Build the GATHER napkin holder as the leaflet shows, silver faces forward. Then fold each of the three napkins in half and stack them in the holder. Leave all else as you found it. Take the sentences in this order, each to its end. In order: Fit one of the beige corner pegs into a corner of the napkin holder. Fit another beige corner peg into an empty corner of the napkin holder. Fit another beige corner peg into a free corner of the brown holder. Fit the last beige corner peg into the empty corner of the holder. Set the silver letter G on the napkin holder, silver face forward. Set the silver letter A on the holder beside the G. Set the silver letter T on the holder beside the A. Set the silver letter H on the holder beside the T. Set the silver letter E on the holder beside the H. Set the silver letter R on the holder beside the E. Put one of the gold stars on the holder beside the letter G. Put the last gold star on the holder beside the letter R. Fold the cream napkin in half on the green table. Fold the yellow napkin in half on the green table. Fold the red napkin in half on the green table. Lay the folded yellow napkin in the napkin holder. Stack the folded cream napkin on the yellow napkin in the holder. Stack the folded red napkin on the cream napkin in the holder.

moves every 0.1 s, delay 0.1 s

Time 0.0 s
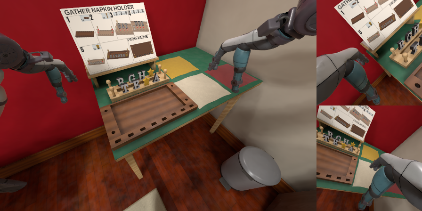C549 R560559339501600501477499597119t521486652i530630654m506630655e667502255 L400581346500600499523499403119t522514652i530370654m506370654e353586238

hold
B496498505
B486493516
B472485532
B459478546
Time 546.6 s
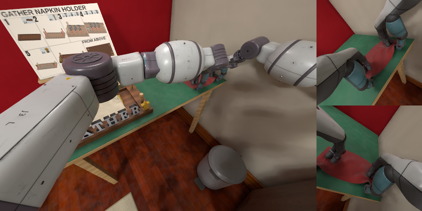C549 R595607409500600500463500593031t522532653i530583655m506584654e657551284 L559609388500600500512500401032t521467653i530414654m505416654e455546316

Ri500494500m500496500 L502501499t500497500i500503500m500505500
Rt500503500i500494499m500496500 L502501499t500497500i500503500m500505500
Rt500504500i500493499m500496500 L503501499t500497500i500503500m500505500
R500500501i500494500m500496500 L503501499t500496500i500503500m500505500
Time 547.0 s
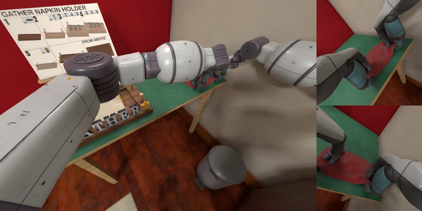C548 R596607410500600500463500593021t522536653i530575654m506580654e657551284 L560609387500600500512500401024t521464653i530418654m505422654e456546316

Rt500504500m500496500 L503501499t500496500i500503500m500505500
Rt500504500i500495500m500496500 L502501499t500496500i500504500m500505500
R501501501t500504500i500494500m500496500 L503501499t500496500m500505500
Rt499504500i500494500m500496500 L503501499t500496500i500504500m500505500
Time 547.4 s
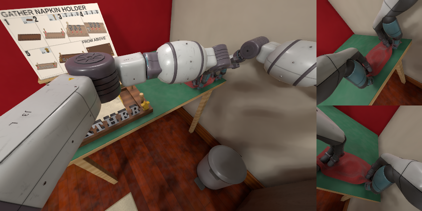C548 R596607410500600500463500593011t522541653i530569655m506574654e656551284 L561609387500600500512500401015t521460653i530422654m505427654e457546316

Rt499504500i500494499m500496500e500496501 L503501499t500496500i500504500m500505500
Rt500504500i500494499m500496500 L503501499t500496500i500504500m501506500
Rt500505500m500496500 Lt500496500i500504500m501500499
Rt500505500m500495500 L501502499t500495500i500504500
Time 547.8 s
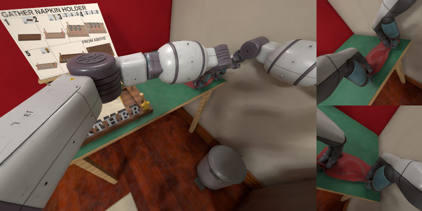C548 R596607410500600500463500593002t521544654i530564655m506570654e657550285 L562609387500600500512500401006t521455653i530427654m506432655e458546316

Rm500495500 Lt500495500i500504500m500498500
R500501501t500502499i500497499m500495500 Lt500494500i500505500
Rm500494499 Lt500494499i500505500
Rt500505499m500499499 Lt500492499i500506500
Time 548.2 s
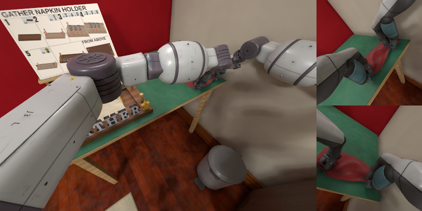C548 R596607410500600500463500593000t521544654i530564655m506565655e656550285 L562609387500600500512500401002t521452654i530430655m506429655e458546316

Rt501510498i499494498m500499499 Lt500495499i500503499m500502500
Rt501515496i499492497m500498498 Lt501490497i500506498m500504499
Rt501516495i499489496m500496498 Lt501485495i499509496m500506498
Rt501516495 Lt501485495i499510496
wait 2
R500497501 L500498500
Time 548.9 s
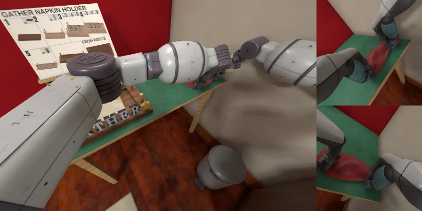C548 R596607410500600500463500593000t521545654i531564655m506565654e656550285 L562609387500600500512500401000t521449654i530431655m505430655e458546316

R500494501500499500500 L500495501
R499489501 L499490501
R499487501500499500500 L498487501
R499485501500499500500 L498484501
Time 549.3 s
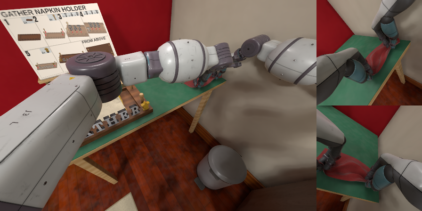C549 R596606410500600500462500593000t521546654i531564655m506565654e656550285 L562608387500600500512500401000t521449654i530431655m505431655e457545316

R499484502499498500500 L498483503500499500500e500488501
R498481503 L497482504
R497479504500498500500 L496480504
R497479504 L495479504500499500500
